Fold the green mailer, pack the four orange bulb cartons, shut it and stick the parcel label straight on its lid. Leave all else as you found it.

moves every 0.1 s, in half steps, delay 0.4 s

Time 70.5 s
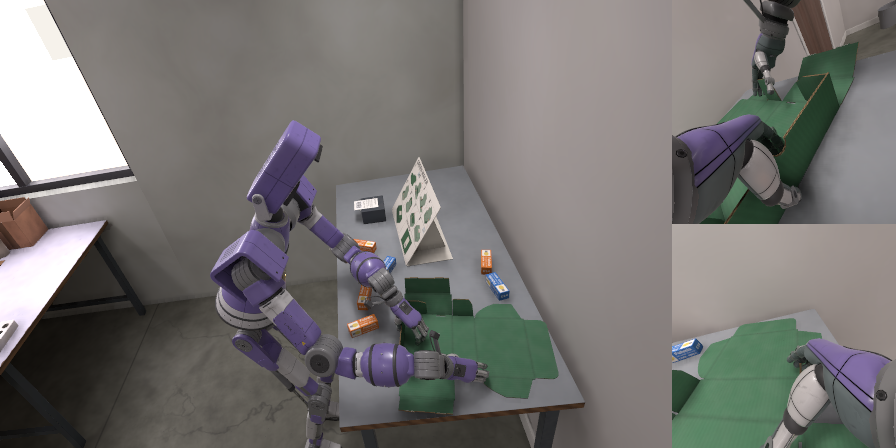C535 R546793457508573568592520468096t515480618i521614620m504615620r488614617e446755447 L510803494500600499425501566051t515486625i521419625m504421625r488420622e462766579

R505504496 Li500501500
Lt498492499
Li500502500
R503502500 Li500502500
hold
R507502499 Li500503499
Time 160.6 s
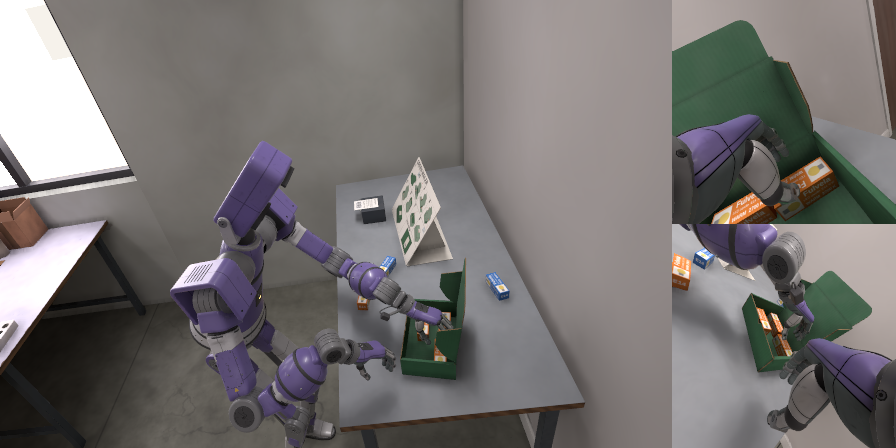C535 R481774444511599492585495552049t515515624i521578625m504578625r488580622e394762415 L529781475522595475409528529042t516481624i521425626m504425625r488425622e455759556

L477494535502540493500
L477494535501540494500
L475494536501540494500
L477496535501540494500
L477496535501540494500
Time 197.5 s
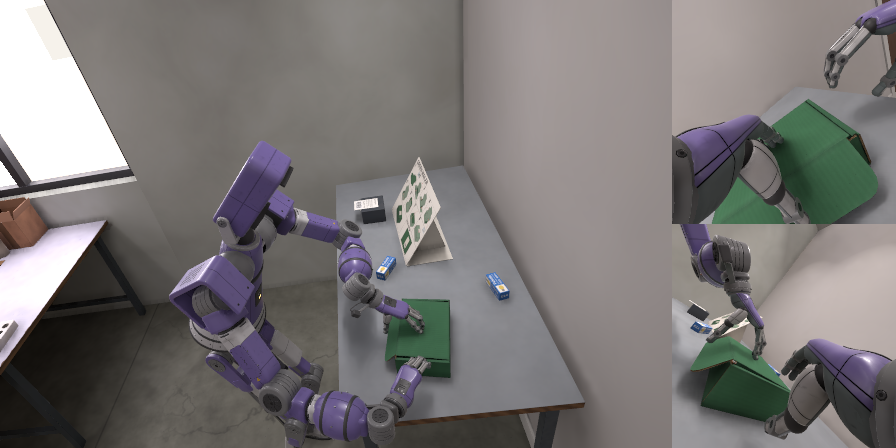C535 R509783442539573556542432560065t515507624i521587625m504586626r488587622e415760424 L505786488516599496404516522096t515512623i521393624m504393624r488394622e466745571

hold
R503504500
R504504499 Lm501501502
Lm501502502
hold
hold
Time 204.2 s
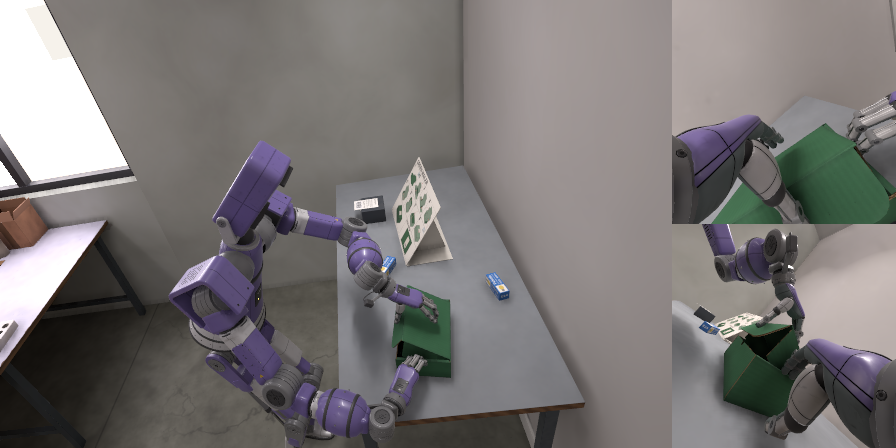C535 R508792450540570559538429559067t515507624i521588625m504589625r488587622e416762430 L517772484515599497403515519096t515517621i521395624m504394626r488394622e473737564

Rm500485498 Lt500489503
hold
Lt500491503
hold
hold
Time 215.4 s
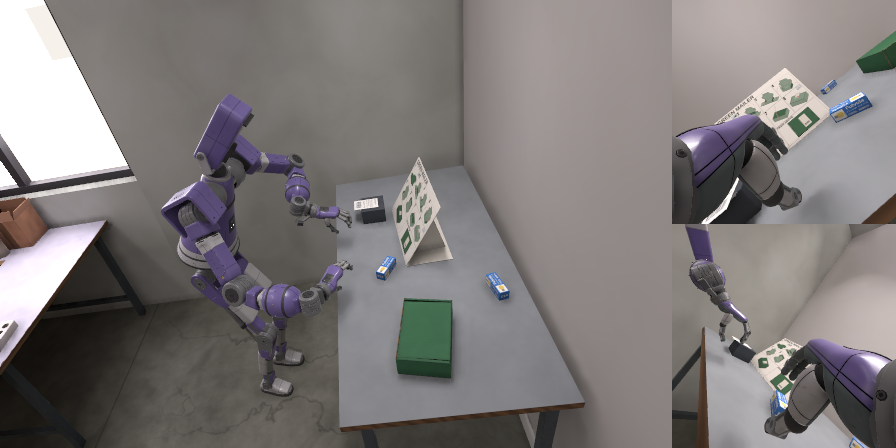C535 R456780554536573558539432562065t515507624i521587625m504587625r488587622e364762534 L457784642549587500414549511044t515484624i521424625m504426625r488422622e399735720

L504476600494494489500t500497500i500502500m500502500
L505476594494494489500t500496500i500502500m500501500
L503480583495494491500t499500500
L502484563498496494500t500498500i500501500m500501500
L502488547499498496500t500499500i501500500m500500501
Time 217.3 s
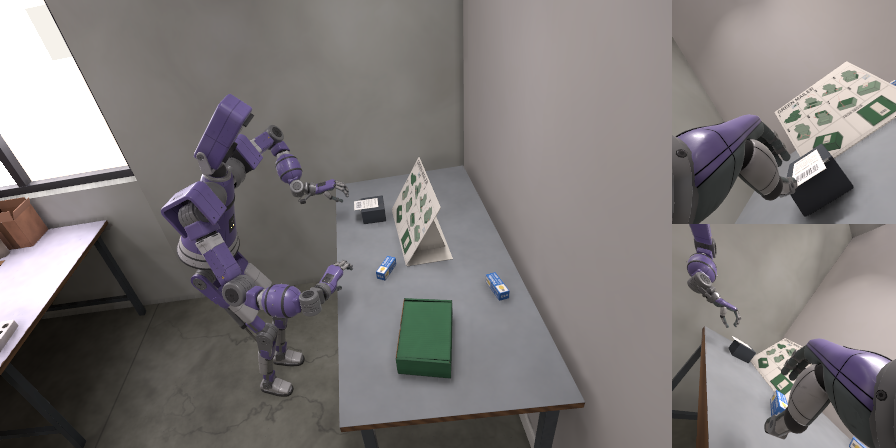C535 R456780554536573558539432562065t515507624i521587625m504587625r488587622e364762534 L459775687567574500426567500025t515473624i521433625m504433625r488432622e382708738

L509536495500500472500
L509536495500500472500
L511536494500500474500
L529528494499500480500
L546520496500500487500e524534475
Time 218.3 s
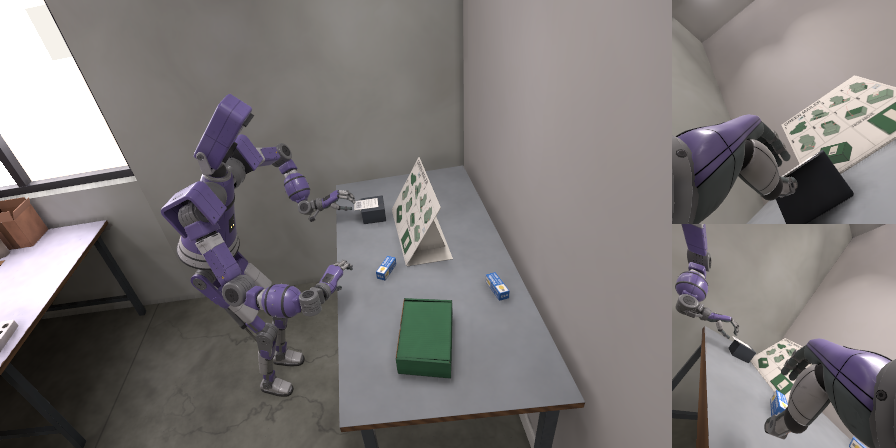C535 R456780554536573558539432562065t515507624i521587625m504587625r488587622e364762534 L469786685587550499450587500025t515473624i521433625m504433625r488432622e390730729

hold
Lt500498500i500503500m500502500r500504500
Lt500495500i500505500m500504500r500506500
Lm500504500r500506500
Lt500496500i500505500m500504500r500506500
Lt500496500i500505500m500504500r500506500
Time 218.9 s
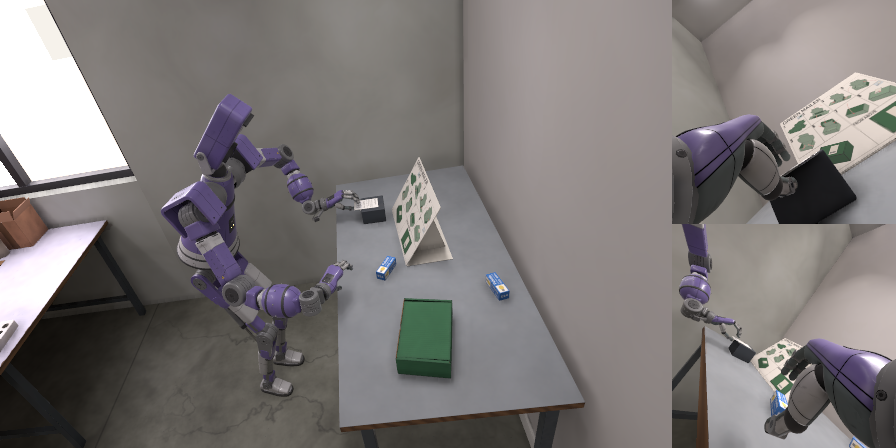C535 R456780554536573558539432562065t515507624i521587625m504587625r488587622e364762534 L472787685586550500450586500024t515473624i521434625m504434625r488433622e390730729

Lt500496500i500505500m500504500r500506499
Lt500496500i500505500m500504500r500506499
Lt500496500i500505500m500504500r500506500
Lt500496500i500505500m500504500
Lt500496500i500505500m500505500
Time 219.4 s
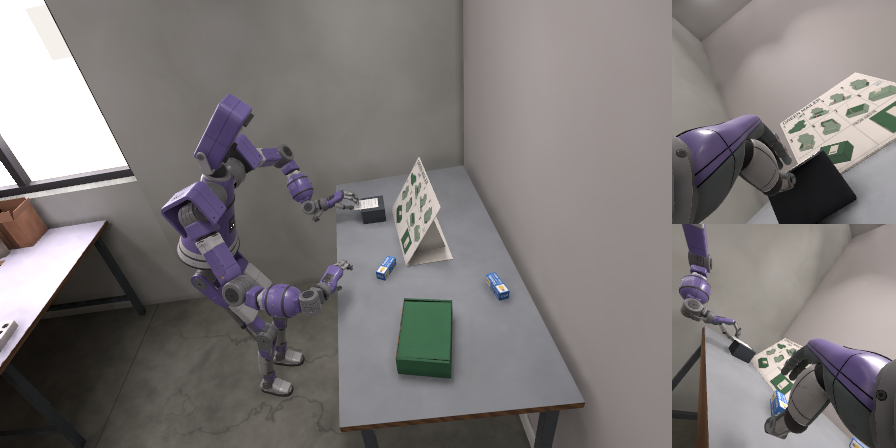C535 R456780554536573558539432562065t515507624i521587625m504587625r488587622e364762534 L472787685586550500450586500010t515466624i521442625m504440625r488443622e390730729

L500498500t500495500i500502500m500505500
L503490500t500494499i500501499m500504500
L504480499t500495498i500505498m500500499r500502499
L507476499t500492497i499507498m500501499
L507476499t501489495i499508497m500502498r500503498
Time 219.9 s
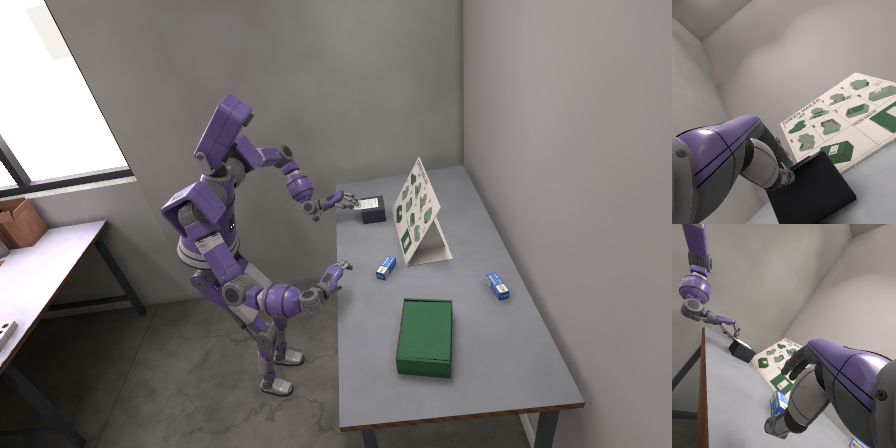C535 R456780554536573558539432562065t515507624i521587625m504587625r488587622e364762534 L472786685586550500450586500001t515463625i521447626m504446625r488448622e390730729

L508468501t501489496r500502499
L513460500t502489496i500508497
L516452500
L517452499m500503499
L516452500
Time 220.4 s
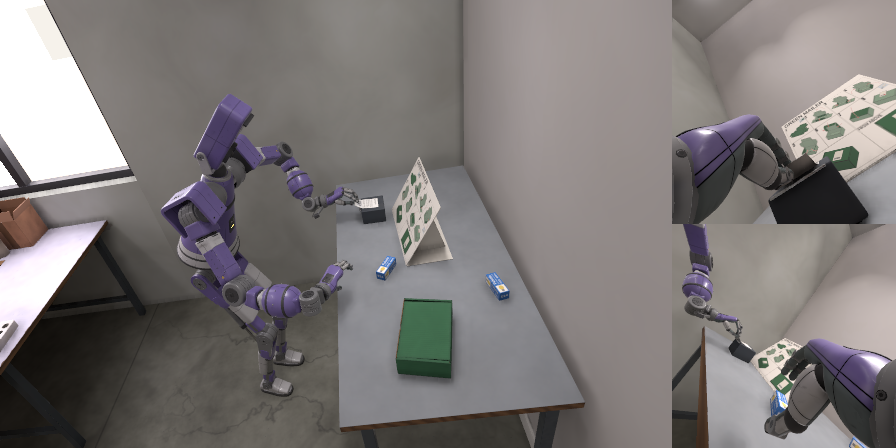C535 R456780554536573558539432562065t515507624i521587625m504587625r488587622e364762534 L473780685586551500449586500000t515460624i521449625m504447625r488451621e390726731

L513454500
L508456501
L507456499
L504470499
hold
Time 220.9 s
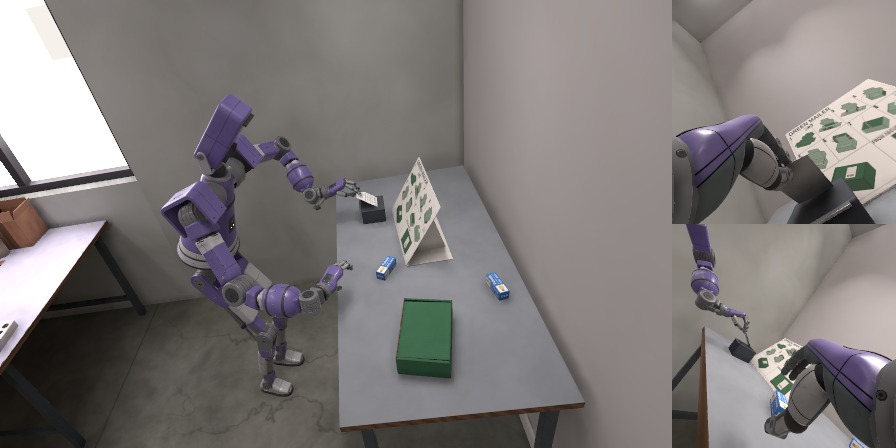C535 R456780554536573558539432562065t515507624i521587625m504587625r488587622e364762534 L477768685586551500449586500000t515460624i522449625m504447625r488451621e389720733

hold
hold
R510478500493510501500 L498498478
R522456498485520504500 L496494451t501491498i499506498
R524446498483520504500 L495490424
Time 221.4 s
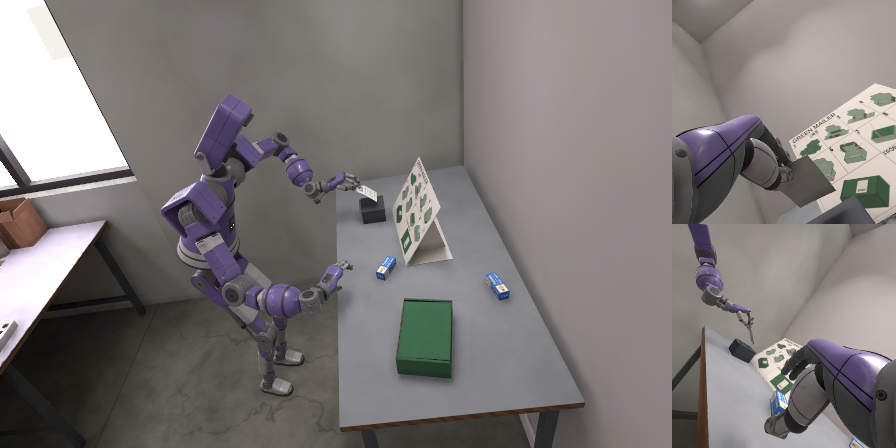C535 R456780554536573558539432562065t515507624i521587625m504587625r488587622e364762534 L478762685586550500450586500000t515460624i522449625m504447625r488451621e388716735

R520454499486516501500 L494488410t501492498e533540471
R513474500493510501500 L493488403e538544464
R504490499 L493486403
L493488403
L493486405
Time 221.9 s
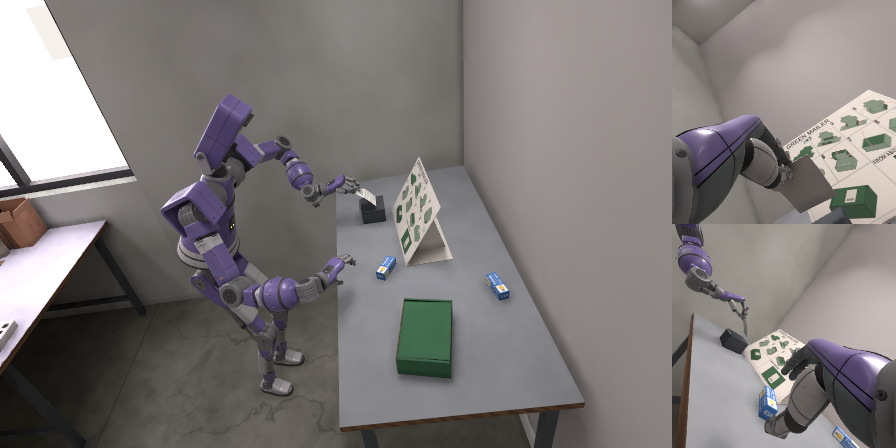C535 R460771553541579545548439564065t515507624i521587625m504587625r488587622e362761532 L477761672586550500450586500000t515460624i521449626m504447625r488451621e392723731

L494486410
L494488420e535536445
L495492437498500501500
L497494456
L498498478
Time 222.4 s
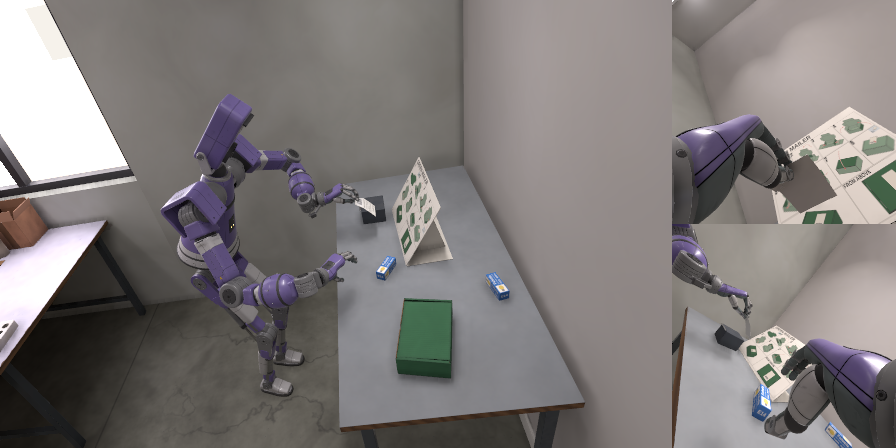C535 R461770553542580543549440563065t515507624i521587625m504587625r488587622e362761532 L475757647586550500450586500000t515460624i521449626m504447625r488451621e402736718

hold
L500500500
hold
hold
B502498500
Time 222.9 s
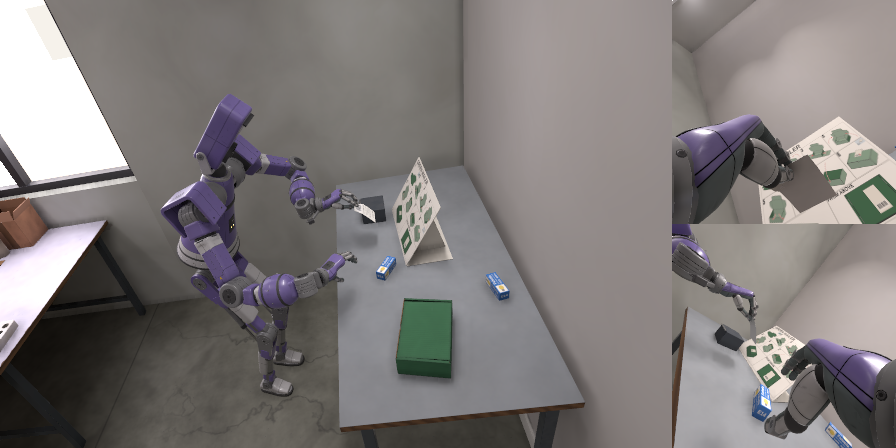C535 R461770553542580544549440563065t515507624i521587625m504587625r488587622e362761532 L474756637586551500449586499000t515460624i521449626m504447625r488451621e406740711

B505494500
B509490500
B513486499
B517482499
B519479499
B522476500
R500500500 B526472499
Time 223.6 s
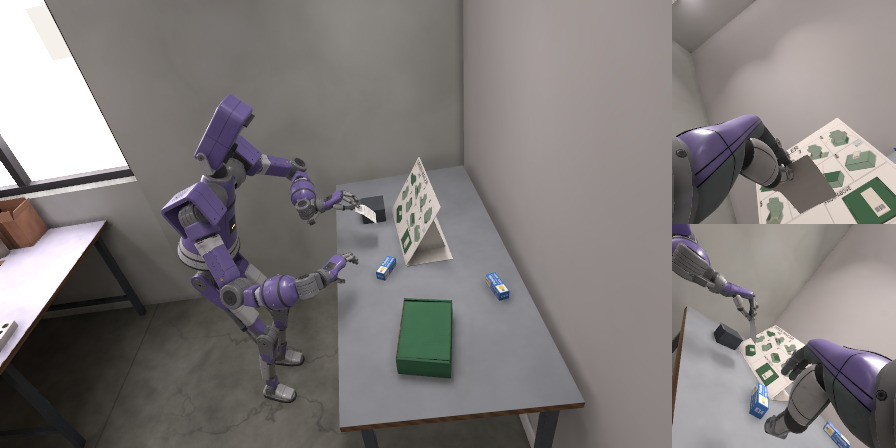C535 R463769549542580543549440563065t515507624i521587625m504587625r488587622e364761527 L477756633586551499449586499000t515460624i521449626m504447625r488451621e408740707

B529469499
B531467499
B533465499
B534463499
B536461499
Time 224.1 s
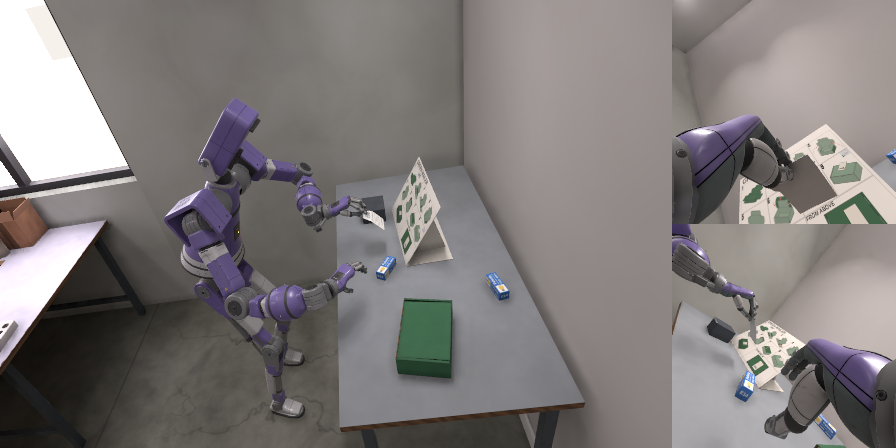C535 R471769533542580543549440563065t515507624i521587625m504587625r488587622e373761512 L485756617586551499449586500000t515460624i521449626m504447625r488451621e417740691

B536460499
B538459498
B538459498
Lt502493497i499506498m501504498 B538459498
B537460499
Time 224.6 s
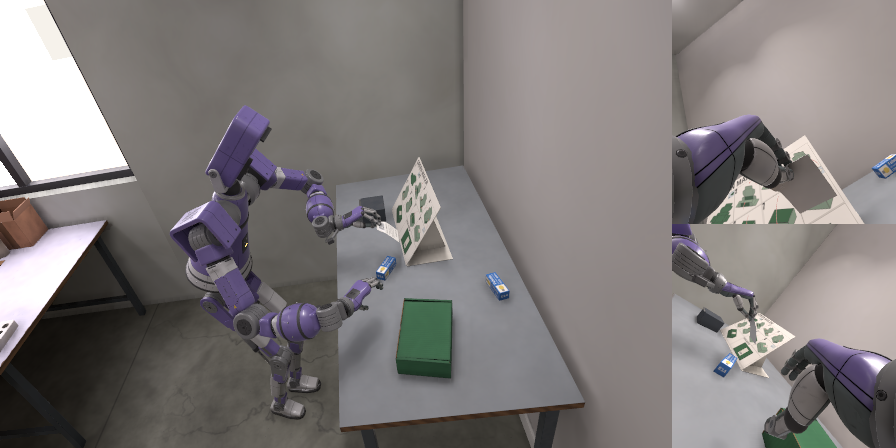C535 R484770509542580543550440563065t515507624i521587625m504587625r488587622e385761489 L498756593586551499449586500000t515460624i521449626m504447625r488451621e430740668

B536461499
B535463499
B533464499
B531466499
B529468499
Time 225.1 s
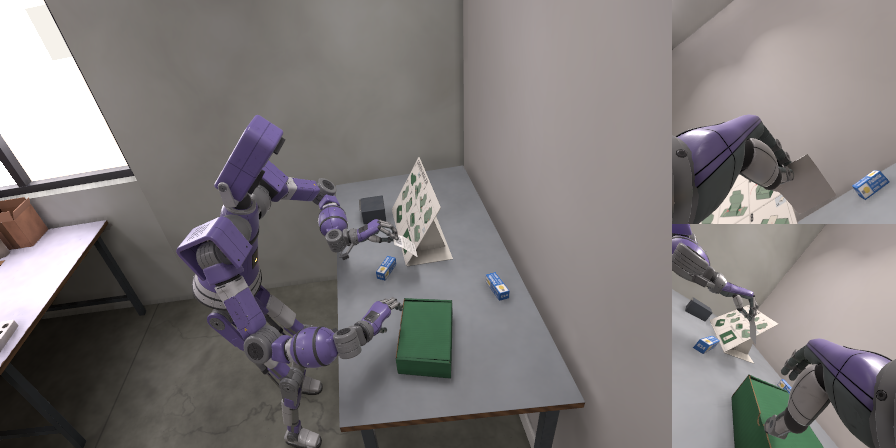C535 R497770484542580543550440563065t515507624i521587625m504587625r488587622e399761464 L512756568586551498449586500000t515461624i521449626m504448624r488451621e445740642

B527472499
B524475499
B521478499
B517481499
B514485500
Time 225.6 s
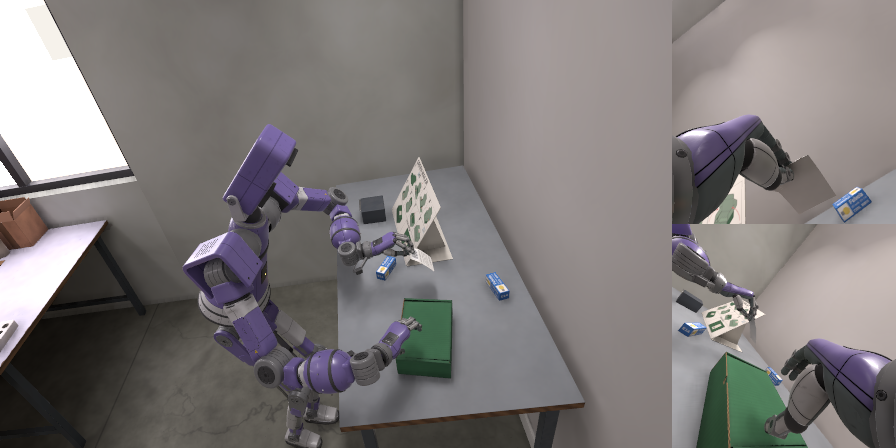C535 R508770462542580543550440562065t515507624i521587625m504587625r488587622e409761443 L523756546586551498449586500000t515461624i521450626m504448624r488451621e456740622

B510489500
B506493500
hold
hold
hold
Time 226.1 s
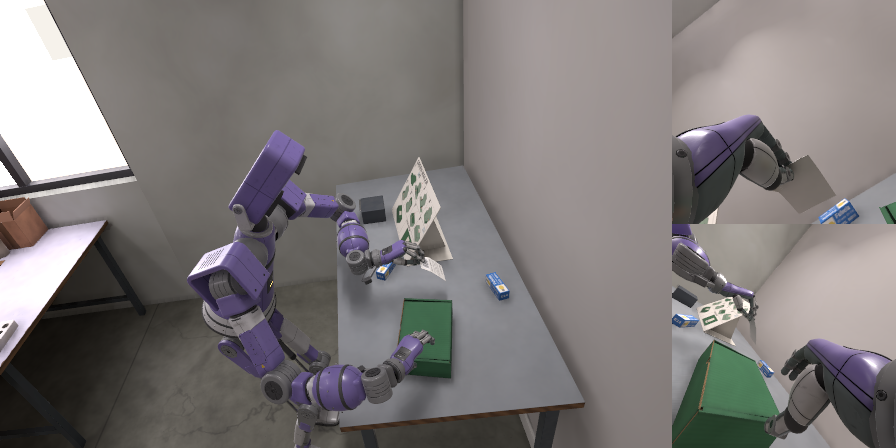C535 R514770451542580543550440562065t515507624i521587625m504587625r488587622e415761432 L530756535586551498449586501000t515461624i521450626m504448624r488451621e462740611

hold
hold
hold
hold
hold
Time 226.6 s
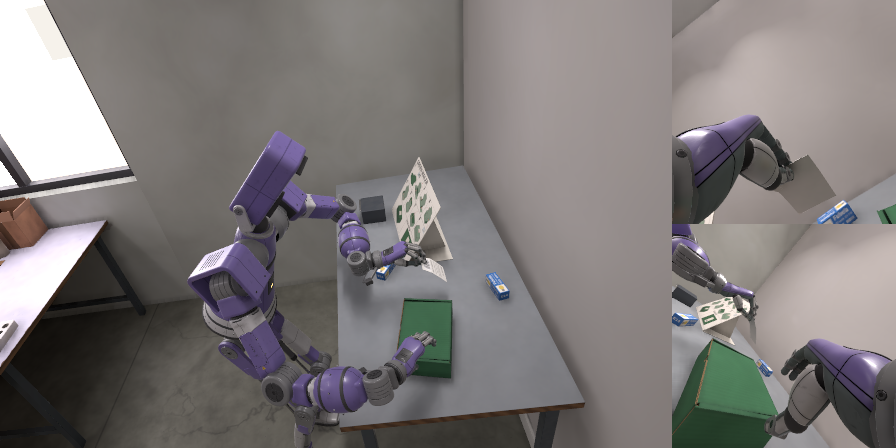C535 R514769451542580543550440562065t515507624i521587625m504587625r488587622e416761431 L530756535586551498449586500000t515461624i521450626m504448624r488451621e463740610

R518510503491510502500t500506500i500494500m500494500r500495500 L495500475500502503500t502489497
R537518504483520504500t500512500i500488500m500489500r500490500 L491502448501506504500
R539518504480522504500t500512500i500487500m500488500r500489500 L488502422501510507500i499506497
R530512502484518503500t500511500i500488500m500488500r500488499 L485504409502512509500e525524439
R517508502491510502500t500510500i500488500m500488500r500487499 L482502399502512509500m500503498e529522428
R508504501496506501500t500509500i500495500m500495500r500493500 L482502396502512509500e526522424
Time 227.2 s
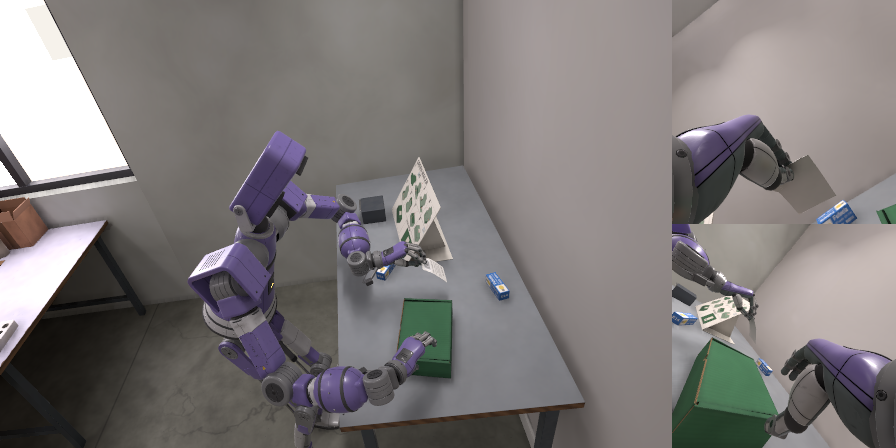C535 R517771451543582538554443562059t515510624i521583625m504584625r488585622e416761432 L529756531585552497448586501000t515460624i521449626m504448624r488451621e464742606

Rt500503500i500495500m500495500r500495500 L483504400500512510500e521520424
Rt500504500m500497500r500497500 L482504399502514512500e518516424
R500500500t500502500i500498500m500498500 L484502407502512509500e514512429
Rt500507498i500496499m500498499 L486502419501510507500e511508437
Rt500501500i500499500m500499500 L488504435501508507500
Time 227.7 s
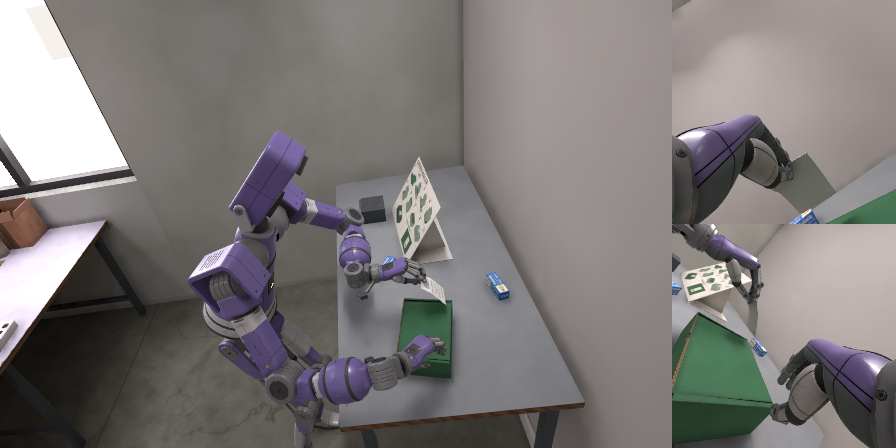C535 R523773451545586525562450561026t515526625i521567625m504568625r488568622e418761433 L525757507581558490442581508000t515459624i520448625m504448624r488451621e470748588

Ri500501500 L493502457501506504500
Rt500498501 L497500477
Ri500501500 L498500491500502500500
hold
L500500500
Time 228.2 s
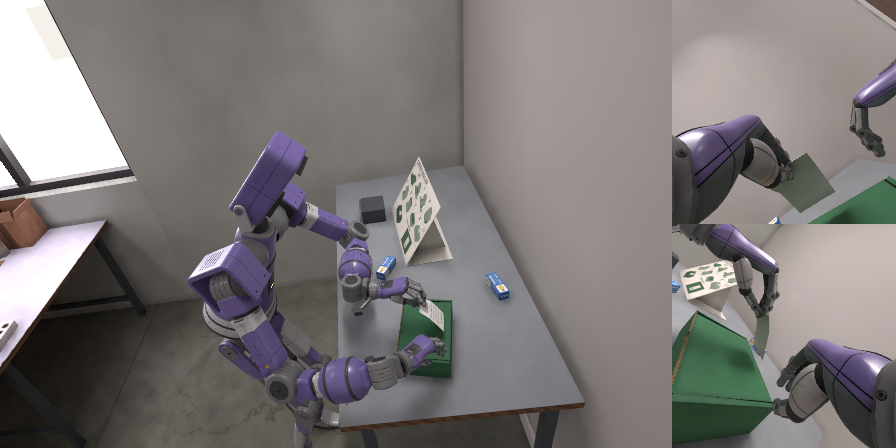C535 R523773451545586525562450561018t515530624i521563625m504564625r488565621e418761433 L521758486575564484437577514000t515459624i520448625m504448624r488451621e472750573

hold
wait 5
L504516502500502500500
L507532502
L504540502500502500500
L497538500e493508503
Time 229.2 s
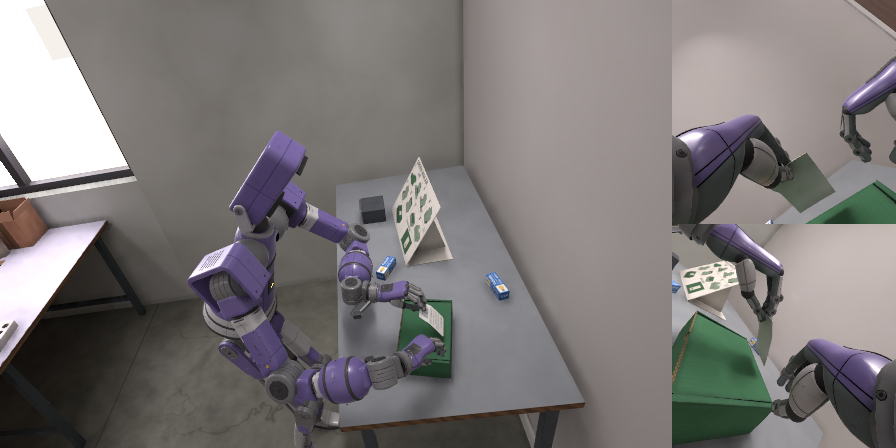C535 R523774451545586525562450561020t515529625i521564625m504564625r488565621e418761433 L521758484575564483438577515000t515459624i520448625m504448624r488451621e472750572

L484544503e490512503
R500500503 L474548506
R505502522 L469548507
R510504544 L474542506
R513508564500498500500 L478538505
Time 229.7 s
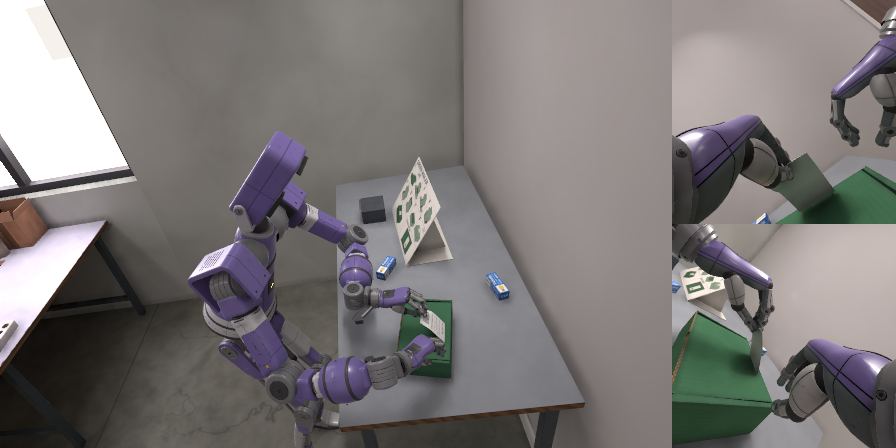C535 R523774451545586525562450561020t515529625i521564625m504564625r488565621e418761433 L520767485575564482438577515000t515459624i520448625m504448624r488451621e470753573

R515512573 L481532505
R518514579 L483528504
R518514579 L487524503
R512516575 L493520501e497502500
R504518569 L496514501
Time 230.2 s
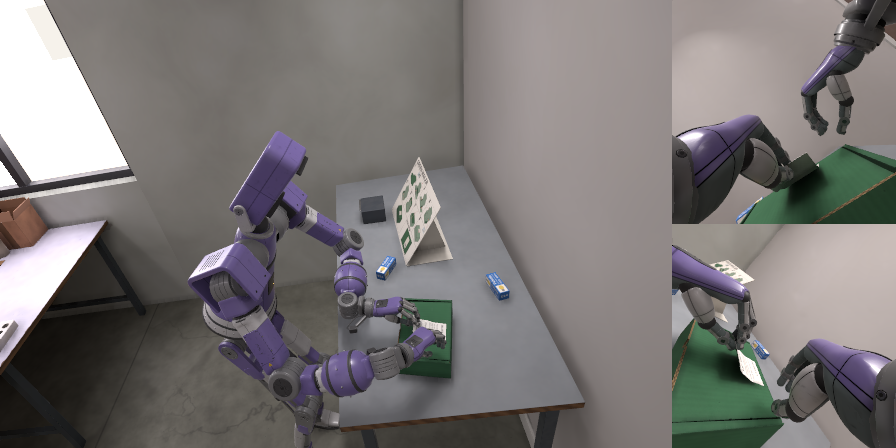C535 R525775463545586525561450562020t515529625i521564625m504564625r488565621e420763438 L514778486575564482438577515000t515459624i520448625m504448624r488451621e465758574

R501520561 L498508501
R499518550
R500516528e498502501 L500502500
R500518510e497496487
R509516495
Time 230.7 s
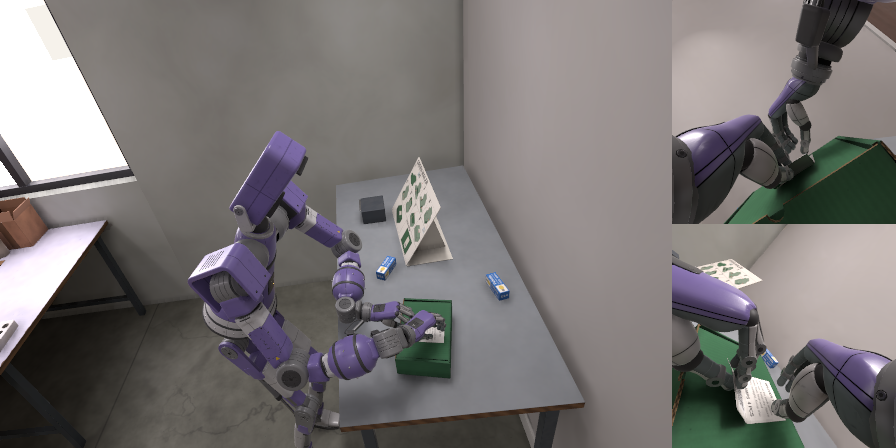C535 R528780481545586525561450561020t515529625i521564625m504564625r488565621e422766448 L512782487575564482438577515000t515460624i520448625m504448624r487450621e463759574

R516516495
R516514497
R509512498t499494501
Rt498492502
Rt498490502
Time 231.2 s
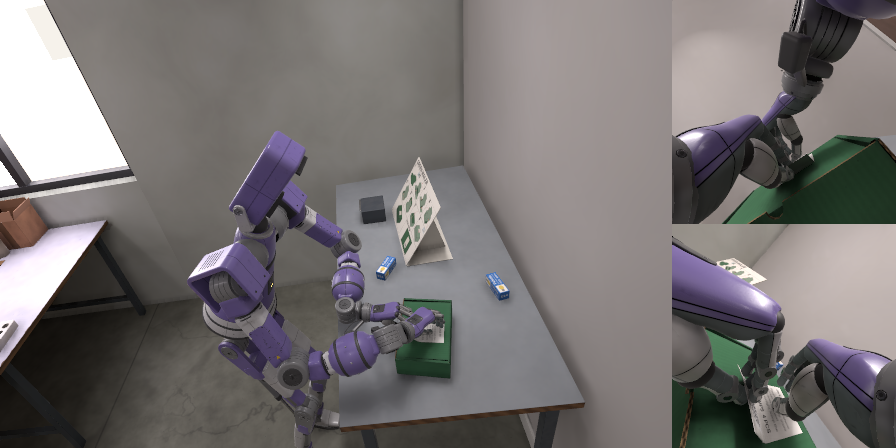C535 R529782484545586525561450561015t516534623i521564625m504564625r488565621e423765447 L512783487575564482438577516000t515460624i520448625m504448624r487450621e463759574

R502512499t498489503 Lt501492497i500505498m500502499
R502518499t498487503 L504498499t500497499i500502499m500501499
R502526499t498486503 L506494498t500501500i500499500m500499500r500499500
R500534500t498485503 L506492498501500504500t500501500i500499500m500498500r500498500
R500538500t498483503 L506492498501500507500t500502500i500498500m500497500r500497500
Rt498480504 L509492498503500513500t501502500i500497500m500497500r500497500
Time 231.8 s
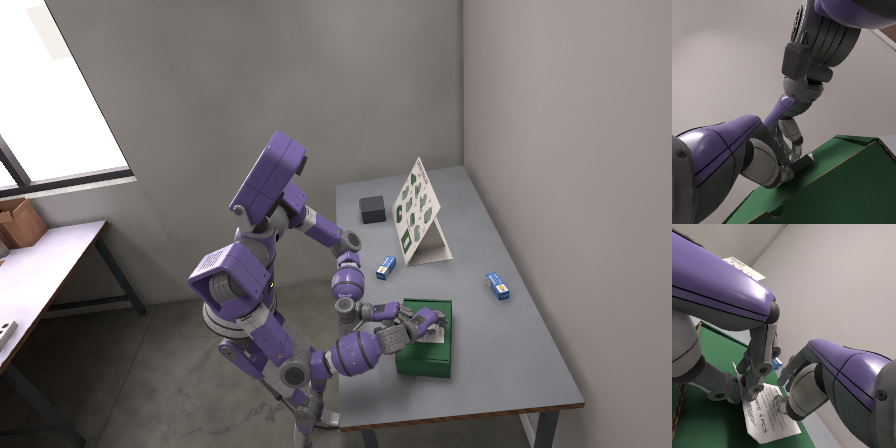C535 R530783484545586525561450561014t516536623i521564625m504564625r488565621e423765447 L512783487575564482438577516000t515460624i520448625m504448624r487450621e463759574

R504534502t498477505 L509494498505500519500t501505499i500492500m500494500r500493500
Rt499474505 L509496498505500525500t501507499i500491500m500493501r500491500
Rt500471506 L507498499506500526500t500507499r500492500
Rt500468506 L502498499507500528500t500505500e517486499
Rt500466505 L497498500507500528500
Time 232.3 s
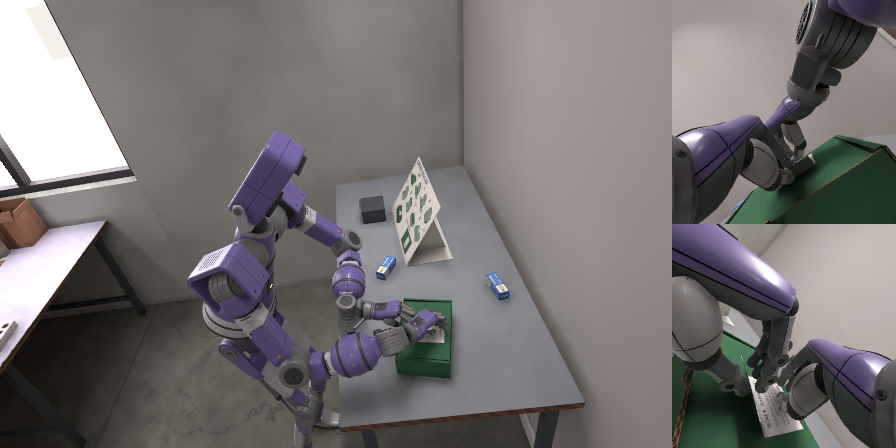C535 R530784484546585525561449561009t514540621i521564625m504564625r488565621e423765447 L513781486569571483431571517006t515465625i520444625m504444624r487446621e465757574

Rt501464505 L493498501506500526500
Rt502462504 L491498502506502523500i501500500
Rt502460504 L486498501504502520500t499502500
Rt503459504 L487498503504500515500t499499500
Rt504459503 L488502504
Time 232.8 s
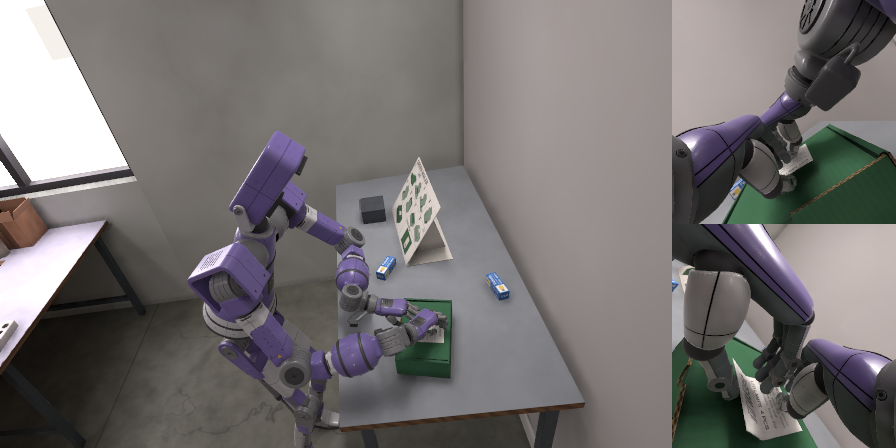C535 R530784484546585526561449561010t514539621i521564625m504564625r488565621e423765448 L513782487551585488417552520017t516470624i520437625m504438625r487438621e468755574

Rt504458503 L487502503t500498500
Rt505458503 L485504504
Rt505458503 L483500504t500499500
Rt506458502 L478500505499500496500e495504504
Rt506458502 L478500505498500494500
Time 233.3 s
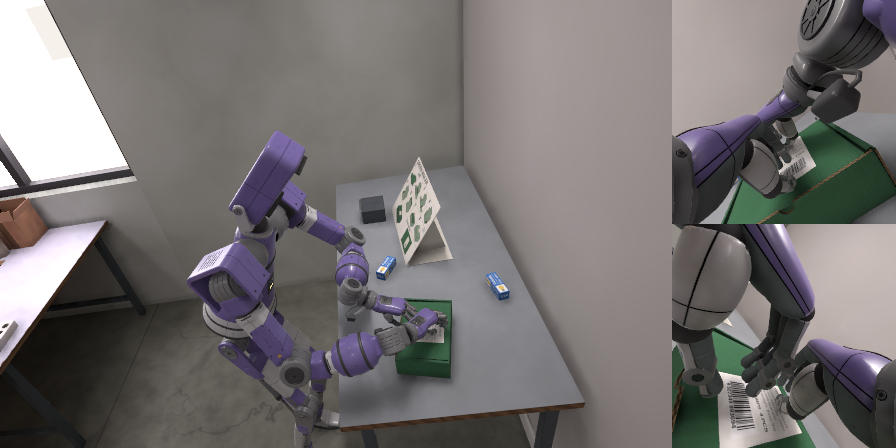C535 R531783484547585526560448561012t514537622i521564625m504564625r488565621e424765448 L508782488541590490412543522017t515470624i521437625m504438625r487438621e468755574

Rt507458502 L487500503498500494500
hold
Rt507459503 L502500499
hold
Rt508459503
